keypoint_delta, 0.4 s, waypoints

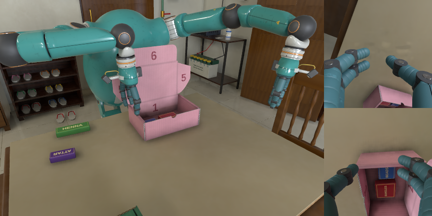R -103 338 667, 5 100 4, -46 -1 89, 63, tips 0 -41 146, 12 40 147, -12 40 147. L 373 314 647, -16 98 -10, -53 -17 -83, 25, tips 0 21 145, 12 -21 147, -12 -21 147. Base. Camera 475, 0 46 89, 100 0 0

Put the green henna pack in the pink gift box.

R419502427518500512515495520t500500500i500500500m500500500 L500500500498499497502500504t500500500i500500500m500500500 B500500500
